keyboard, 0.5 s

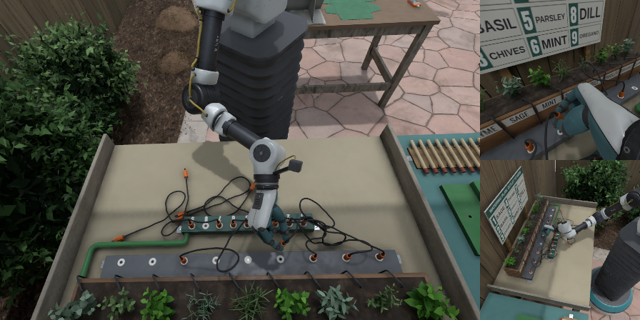R 76 622 173, 48 69 -54, -68 -9 -73, 3, tips 14 33 124, 16 57 125, 7 45 63, -10 43 56, -22 42 51. Base. Camera 758, -4 83 56, 100 4 0

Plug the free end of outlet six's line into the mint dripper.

> d2 f45 s9 i1 e2 l5 x3 thumb 0 1 0
